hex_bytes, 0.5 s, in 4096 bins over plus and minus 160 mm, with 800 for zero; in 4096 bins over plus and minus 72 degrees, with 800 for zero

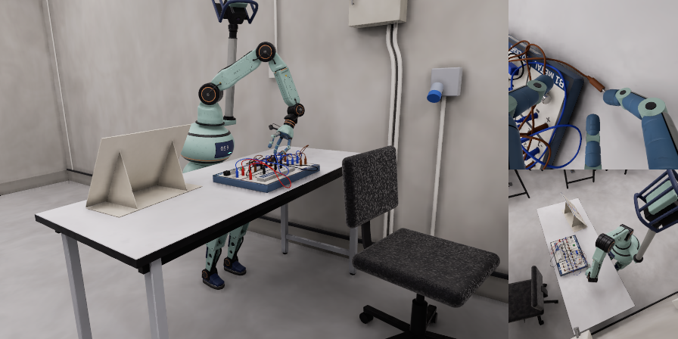R 110 360 1927, -45 81 -39, 61 59 53, 54, tips 0 -60 147, 20 11 147, -20 11 147. Base. Camera 1174, -1 23 97, 100 3 0

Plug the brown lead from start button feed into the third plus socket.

8247BAAF47FE80A7F99E6800800800800800800800800800800800800
